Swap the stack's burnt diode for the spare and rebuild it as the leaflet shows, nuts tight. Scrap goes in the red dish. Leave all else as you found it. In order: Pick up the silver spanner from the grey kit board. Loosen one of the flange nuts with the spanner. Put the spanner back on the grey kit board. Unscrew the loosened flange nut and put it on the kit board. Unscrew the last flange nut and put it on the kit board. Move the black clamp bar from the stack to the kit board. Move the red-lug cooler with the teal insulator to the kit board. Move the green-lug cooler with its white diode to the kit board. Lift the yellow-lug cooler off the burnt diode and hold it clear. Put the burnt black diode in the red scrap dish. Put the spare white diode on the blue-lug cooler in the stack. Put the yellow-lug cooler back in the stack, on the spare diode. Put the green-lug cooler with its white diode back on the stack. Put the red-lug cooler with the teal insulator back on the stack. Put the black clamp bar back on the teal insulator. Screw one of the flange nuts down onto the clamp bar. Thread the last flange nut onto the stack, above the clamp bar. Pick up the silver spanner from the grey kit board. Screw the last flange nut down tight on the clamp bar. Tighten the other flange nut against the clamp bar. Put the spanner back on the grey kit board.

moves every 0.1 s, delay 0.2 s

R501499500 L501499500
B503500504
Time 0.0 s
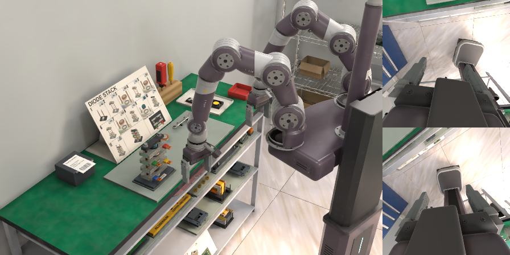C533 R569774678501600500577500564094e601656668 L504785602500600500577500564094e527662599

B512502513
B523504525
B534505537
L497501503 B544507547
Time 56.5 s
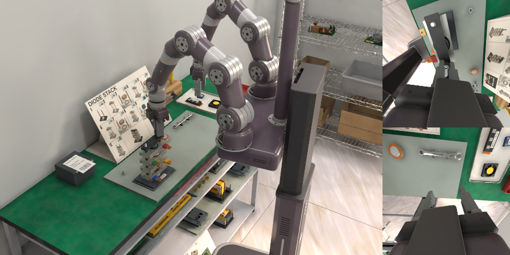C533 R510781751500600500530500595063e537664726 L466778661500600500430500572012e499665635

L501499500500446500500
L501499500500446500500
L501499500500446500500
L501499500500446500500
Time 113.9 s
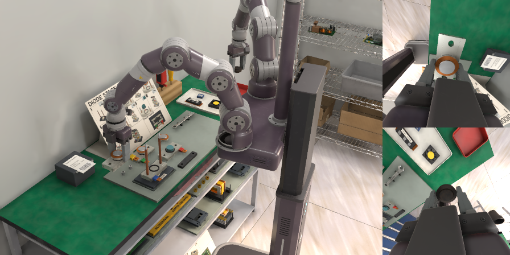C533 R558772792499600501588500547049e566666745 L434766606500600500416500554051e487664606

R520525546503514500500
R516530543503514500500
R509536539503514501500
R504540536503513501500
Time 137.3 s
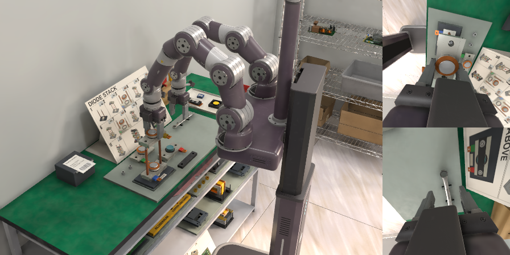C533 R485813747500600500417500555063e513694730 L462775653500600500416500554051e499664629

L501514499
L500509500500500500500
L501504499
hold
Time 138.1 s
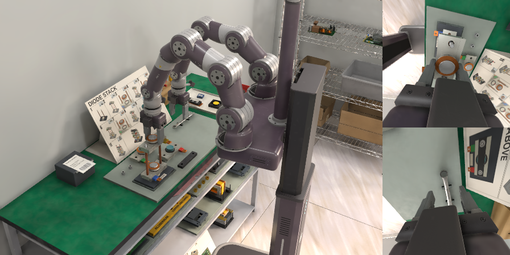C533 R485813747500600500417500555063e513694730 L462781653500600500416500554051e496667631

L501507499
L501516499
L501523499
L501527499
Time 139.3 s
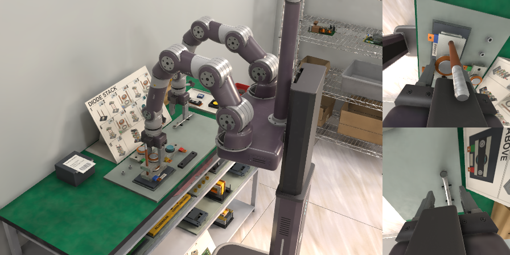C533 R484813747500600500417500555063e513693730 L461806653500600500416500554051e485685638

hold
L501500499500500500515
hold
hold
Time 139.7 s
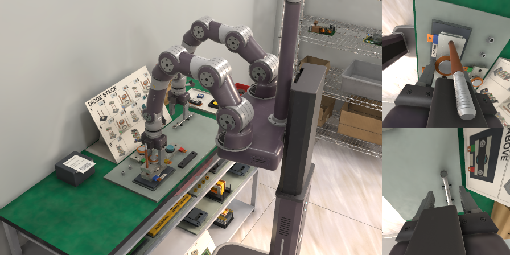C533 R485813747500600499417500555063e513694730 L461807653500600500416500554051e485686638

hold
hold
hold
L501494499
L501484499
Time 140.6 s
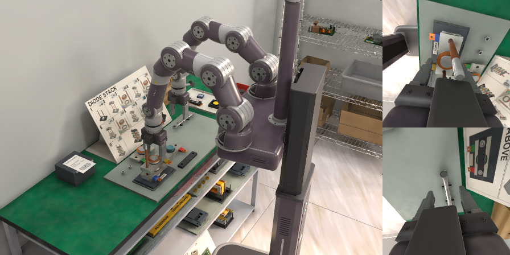C533 R485813747500600499417500555063e513694730 L462797653500600500416499554066e489678636

L501460499
L501460499
L499462503
L496465509
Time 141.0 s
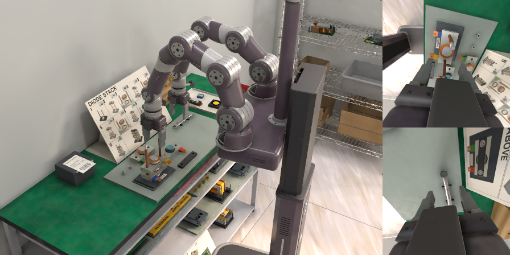C533 R485813747500600499417500555063e513694730 L462780653499600501416499554066e497666631

L494474514
L493487517
L493497519
L492501521
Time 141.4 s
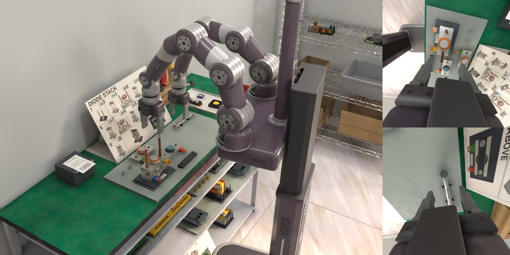C533 R485812747500600500417500555063e513694730 L459769658500600500416500554066e500662631

L490508525500500500500
L487518533
L485527537
L486534535
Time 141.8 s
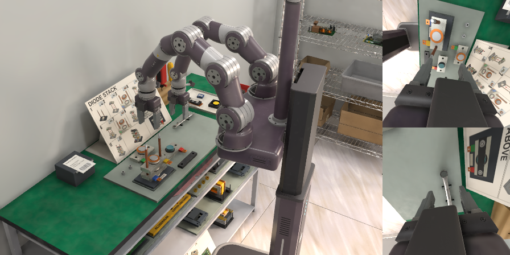C533 R485812747500600500417500555063e513694730 L455773670500600499416501554066e495669639

L488534529
L492528520
L494522514
L496520511
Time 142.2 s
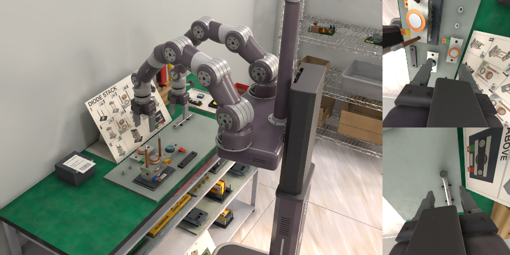C533 R484813748500600500417500555063e513693730 L449787683501600499416501554066e488683649

L496525512
L494535514
L495538512
L497531506
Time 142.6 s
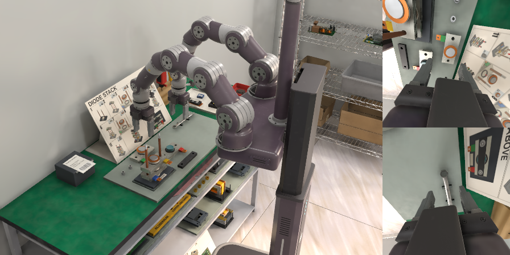C533 R485812747500600500417500555063e513693730 L447798688501600499416501554066e485695654

L500519500
L501507498
hold
hold
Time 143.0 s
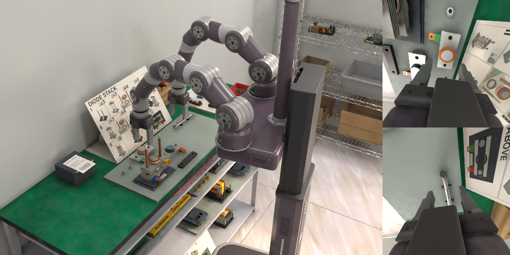C533 R485813748500600499417500555063e513693730 L446808690500600500416501554066e483703656

hold
hold
hold
hold
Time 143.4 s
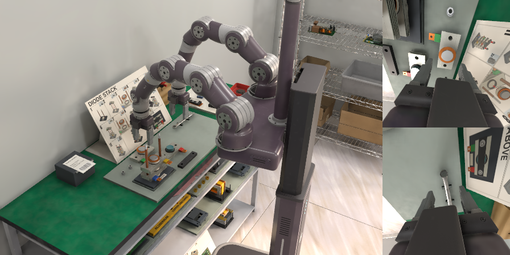C533 R485813748500600499417500555063e513694730 L446808690500600500416500554066e483703656

L500508499
L499518500
L499525500500499500500
L500526499
L501522499
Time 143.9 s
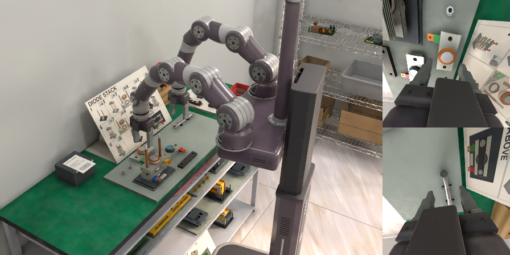C533 R485812748500600500417500555063e513693730 L445813690500600500416500554066e482709657

R501499499 L501516499
L501508499
hold
hold
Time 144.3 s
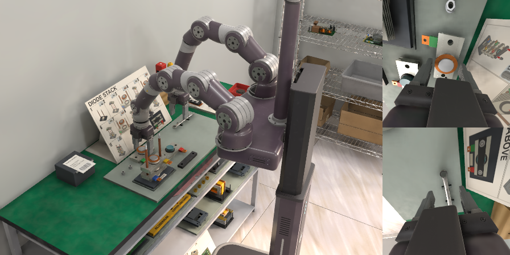C533 R485813748500600500417500555063e513694730 L445822690500600500415501553066e481715657

hold
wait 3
L501499499500500500460
L501499498501501500460
L501499498501501500460
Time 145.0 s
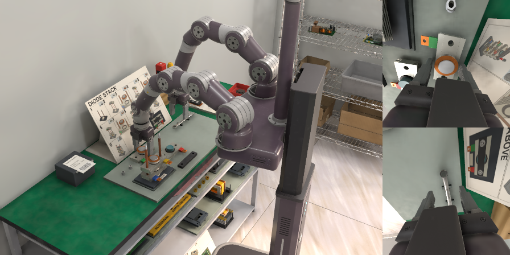C533 R485813748500600499417500555063e513694730 L446822690500600500415500553066e481715657

L500499499500500500490
L500499499500500500490
L500499499501500500490
hold
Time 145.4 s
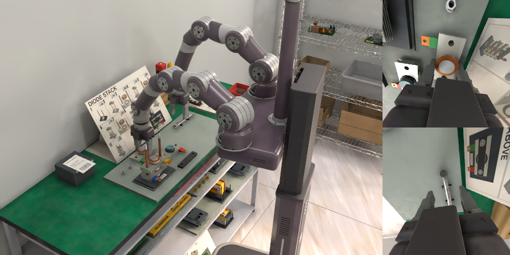C533 R485813748500600499417500555063e513694730 L446822690500600500416500554051e481715657

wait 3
L501489499
L501478498
L501465496500500501500
L503457492
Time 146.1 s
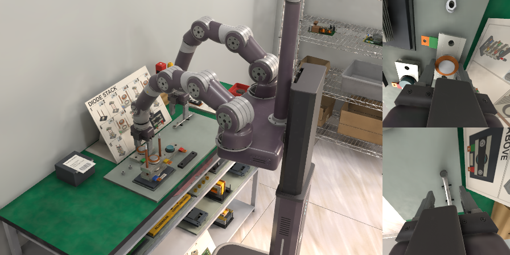C533 R484813748500600499417500555063e513694730 L446820690500600501416500554051e482711657

L507452486
L510449478
L512450473
L512450471
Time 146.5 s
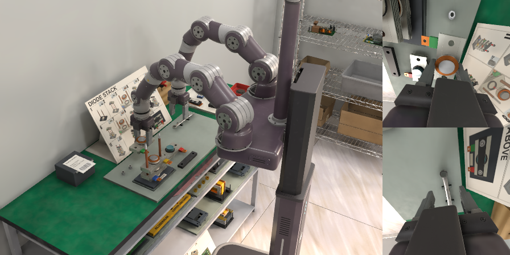C533 R485813748500600499417500555063e513694730 L448802686499600501416499554051e485692652

L513451469
L514452469
L514453468
L514455467
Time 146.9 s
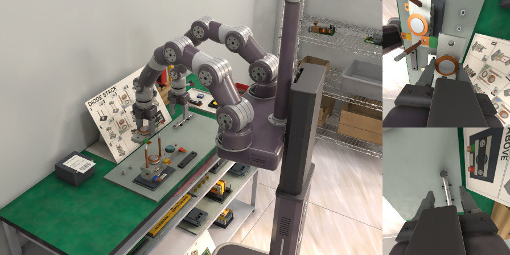C533 R485813748500600499417500555063e513694730 L453782674499600501416499554051e493673641

L515463467
L514474469
L511489474
L508502481
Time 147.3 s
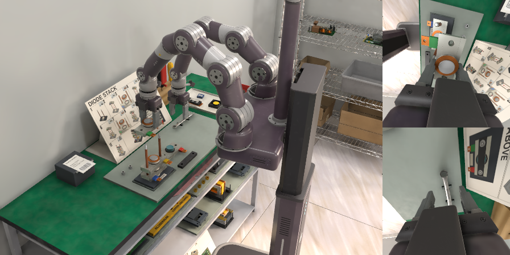C533 R485813747500600499417500555063e513694730 L459766660499600501416499554051e502660629

L505513489
L503517495
L502511497
L502502498
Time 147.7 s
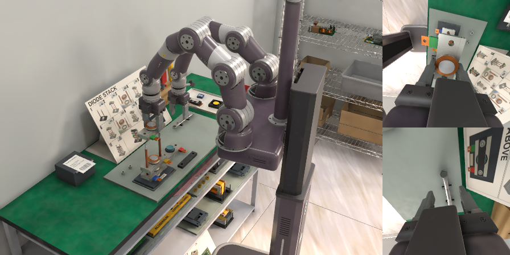C533 R485813747500600500417500555063e513694730 L461769654500600500416500554051e501661628

hold
hold
hold
hold
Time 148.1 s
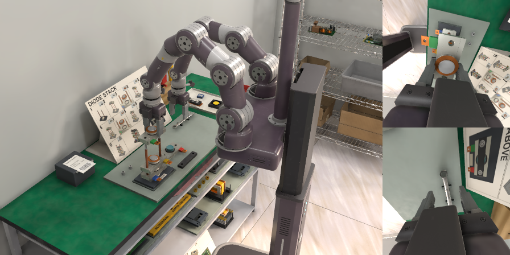C533 R485813747500600500417500555063e513694730 L462771653500600500416500554051e501661628

hold
L501503500500501500500
L501507500
L501508500
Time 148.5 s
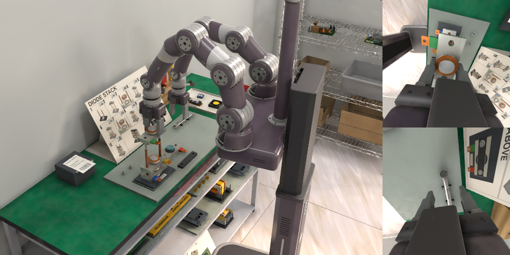C533 R485813748500600500417500555063e513694730 L461771653500600500416500554051e501662629

L501506500
L501503499
hold
hold
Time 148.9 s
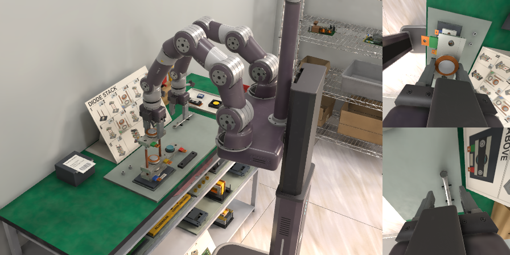C533 R485813748500600500417500555063e513694730 L462775654500600500416500554051e499664630

hold
L501506499
L501513499
L501514500
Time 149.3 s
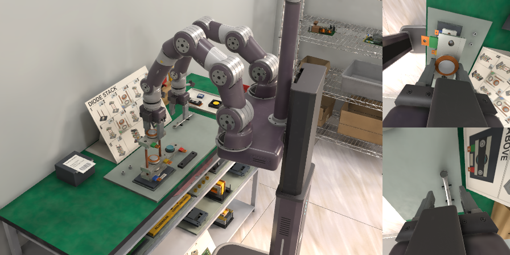C533 R485813747500600500417500555063e513694730 L462776654500600500416500554051e498664630

L501510499
L501504499
L501500499500500500500
hold
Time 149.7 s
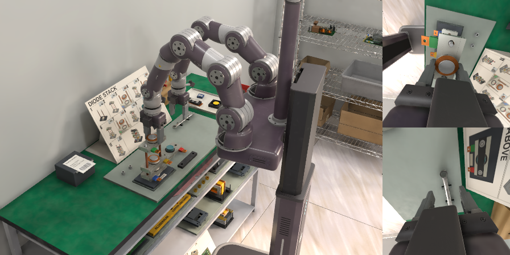C533 R484813748500600500417500555063e513694730 L461782654500600500416500554051e496667632

hold
L501505499
L501514499
L501521499
L501523499
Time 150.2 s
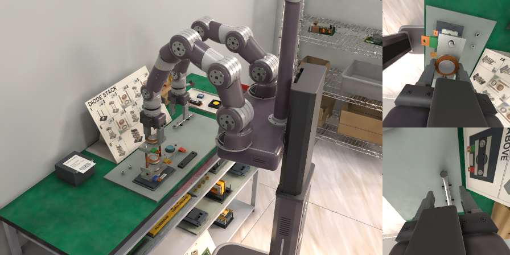C533 R485813747500600500417500555063e513694730 L462784654500600500416500554051e494670633

L501522499
L501518499
L502513499
L501508499
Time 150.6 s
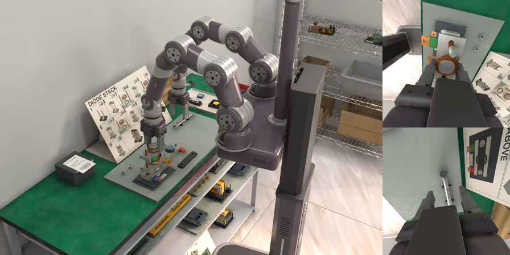C533 R484813748500600500417500555063e513694730 L461794654501600500416500554051e490677635

L501503500
hold
hold
hold
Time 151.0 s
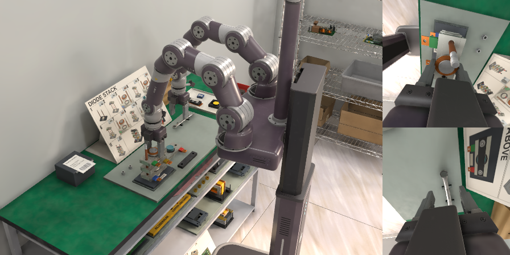C533 R485813747500600500417500555063e513694730 L462798654500600500416500554051e489678636

L501501499500500500515
hold
hold
hold
hold
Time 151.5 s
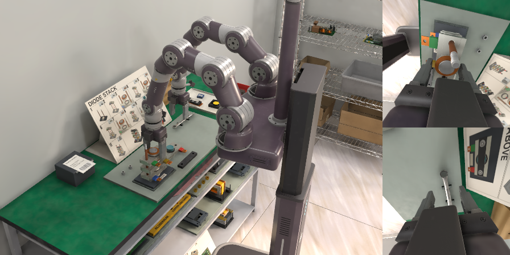C533 R485813748500600499417500555063e513694730 L462798654500600500416500554066e489679636

hold
L501493499
L501482500
L500471500
L501464499
